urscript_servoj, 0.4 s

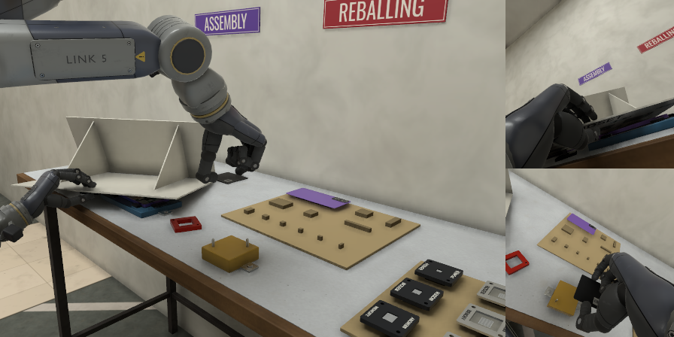R joints 3 -53 49 135 54 -58 -13, 209 -349 151, 8 14 -99, 92 -40 1, 25, tips 16 20 107, 16 73 108, 6 45 64, -10 43 58, -22 42 52. L joints 28 -27 -14 57 147 -83 -157, 325 69 45, 88 -41 -24, -29 -7 -95, 10, tips 15 -33 124, 21 -58 126, 4 -58 126, -12 -59 122, -28 -61 109. Torso joints 669. Base. Camera -350 -633 335, 89 38 -25, 40 -92 1
servoj([0.0505, -0.9262, 0.8607, 2.3519, 0.9512, -1.0123, -0.2314]) # right
rq_move(190) # right
set_thumb([0.016, 0.020, 0.107]) # right
set_index([0.016, 0.073, 0.108]) # right
set_middle([0.006, 0.045, 0.064]) # right
set_ring([-0.010, 0.043, 0.058]) # right
set_little([-0.022, 0.042, 0.052]) # right
servoj([0.4892, -0.4694, -0.2512, 0.9953, 2.5597, -1.4487, -2.7440]) # left
rq_move(229) # left
set_thumb([0.015, -0.033, 0.124]) # left
set_index([0.021, -0.058, 0.126]) # left
set_middle([0.004, -0.058, 0.126]) # left
set_ring([-0.012, -0.059, 0.122]) # left
set_little([-0.028, -0.061, 0.109]) # left
set_torso([0.669])
set_base([0.000, 0.000, 0.0000])

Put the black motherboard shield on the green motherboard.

rq_move(229) # right
set_thumb([0.016, 0.024, 0.106]) # right
set_index([0.017, 0.069, 0.106]) # right
set_middle([0.006, 0.045, 0.063]) # right
set_ring([-0.010, 0.043, 0.056]) # right
set_little([-0.021, 0.042, 0.051]) # right
rq_move(255) # left
set_thumb([0.015, -0.039, 0.124]) # left
set_index([0.021, -0.051, 0.126]) # left
set_middle([0.004, -0.052, 0.125]) # left
set_ring([-0.012, -0.050, 0.122]) # left
set_little([-0.028, -0.052, 0.109]) # left
set_base([0.000, 0.000, -0.0001])
